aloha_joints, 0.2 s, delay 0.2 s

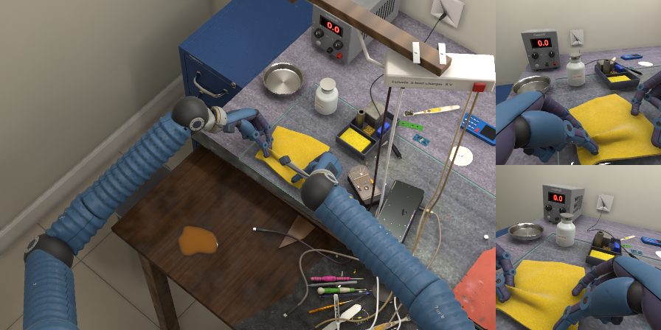R joints 99 9 -96 85 48 -53 109, 822 290 86, 4 56 -83, 100 -8 0, 26, tips 15 12 144, 15 71 142, 6 35 79, -9 32 70. L joints 42 47 -12 98 69 -67 38, 814 406 85, 9 -64 -77, -99 -13 0, 0, tips 18 -32 145, 15 -50 140, 7 -37 67, -9 -35 58. Torso joints 221. Camera -44 -324 1731, 40 37 -84, 65 -76 -2
[0.725, 0.822, -0.205, 1.710, 1.197, -1.176, 0.662, 0.00, 0.018, -0.032, 0.145, 0.015, -0.050, 0.140, 0.007, -0.037, 0.067, -0.009, -0.035, 0.058, 1.723, 0.154, -1.678, 1.491, 0.846, -0.917, 1.910, 0.23, 0.015, 0.012, 0.144, 0.015, 0.071, 0.142, 0.006, 0.035, 0.079, -0.009, 0.032, 0.070, 0.221]

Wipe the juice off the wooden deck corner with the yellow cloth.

[0.735, 0.835, -0.197, 1.734, 1.203, -1.198, 0.684, 0.00, 0.016, -0.051, 0.143, 0.017, -0.036, 0.135, 0.007, -0.037, 0.066, -0.009, -0.035, 0.058, 1.738, 0.160, -1.664, 1.515, 0.855, -0.942, 1.909, 0.23, 0.010, 0.010, 0.143, 0.015, 0.071, 0.142, 0.006, 0.035, 0.080, -0.009, 0.032, 0.070, 0.221]
